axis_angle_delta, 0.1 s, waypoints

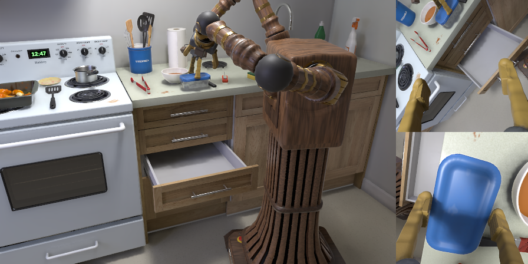R 426 -394 521, 16 5 -99, 28 -96 0, 84. L 422 36 695, 5 -74 -67, -89 27 -37, 100. Camera 506 1235 969, -5 -90 -43, -100 6 -1

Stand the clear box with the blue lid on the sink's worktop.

right position: 0.0 0.0 -1.2; rotation: -0.50 -0.58 -0.64 0.1; gripper: 7.0
left position: 0.0 0.0 0.1; rotation: -0.03 -1.00 0.06 0.1
